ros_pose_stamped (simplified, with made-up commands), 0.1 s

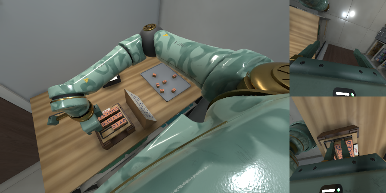R 376 1 110, 0 0 -100, 100 -9 0, 21. L 334 462 348, 0 0 -100, 0 100 0, 110. Base. Head -40 56. Camera 129 -46 559, 43 -36 -83, -65 -76 0
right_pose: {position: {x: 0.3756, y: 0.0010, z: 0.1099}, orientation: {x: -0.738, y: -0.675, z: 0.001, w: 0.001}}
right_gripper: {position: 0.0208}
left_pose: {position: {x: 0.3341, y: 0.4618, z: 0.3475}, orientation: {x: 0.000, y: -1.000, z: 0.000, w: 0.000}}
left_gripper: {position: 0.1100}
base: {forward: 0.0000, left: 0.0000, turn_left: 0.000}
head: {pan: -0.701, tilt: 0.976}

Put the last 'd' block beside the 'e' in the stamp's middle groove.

right_pose: {position: {x: 0.3762, y: -0.0017, z: 0.1015}, orientation: {x: -0.738, y: -0.675, z: 0.001, w: 0.001}}
right_gripper: {position: 0.0000}
left_pose: {position: {x: 0.3340, y: 0.4617, z: 0.3476}, orientation: {x: 0.000, y: -1.000, z: 0.000, w: 0.000}}
